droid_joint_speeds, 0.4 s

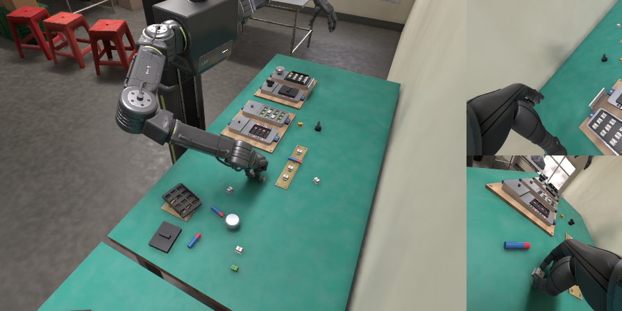R joints 82 58 -109 94 123 -47 -74, 467 -220 17, 0 0 -100, 2 100 0, 10, tips 13 24 104, 13 55 105, 5 36 63, -8 34 55, -18 32 50. L joints -63 64 91 126 89 -81 10, 328 465 264, 0 0 -100, -100 0 0, 81, tips 13 10 103, 18 -89 104, 3 -90 105, -11 -90 102, -24 -88 86. Torso joints 695. Base. Camera 811 -768 763, -43 55 -72, 79 62 0

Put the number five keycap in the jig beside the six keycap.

[0.01, 0.01, -0.01, 0.02, -0.02, 0.02, 0.05, 0.96, 0.000, 0.011, 0.000, 0.000, -0.011, 0.000, 0.000, 0.000, 0.000, 0.000, 0.000, 0.000, 0.000, 0.000, 0.000, 0.00, 0.00, 0.00, 0.00, 0.00, 0.00, 0.00, 0.00, 0.000, 0.000, 0.000, 0.000, 0.000, 0.000, 0.000, 0.000, 0.000, 0.000, 0.000, 0.000, 0.000, 0.000, 0.000, 0.000, 0.000, 0.000, 0.000]
